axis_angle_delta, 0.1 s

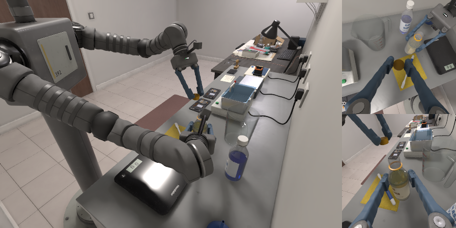R 667 -183 126, 16 92 -35, 99 -17 0, 48. L 653 -62 199, 34 -51 -79, -83 -55 0, 28. Camera 602 -687 526, -6 82 -56, 100 7 -2

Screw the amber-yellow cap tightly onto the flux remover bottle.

right position: -1.2 7.4 0.1; rotation: 0.00 0.00 1.00 10.0; gripper: 3.9
left position: -0.9 3.7 2.5; rotation: 0.18 0.78 -0.60 0.4; gripper: 1.9
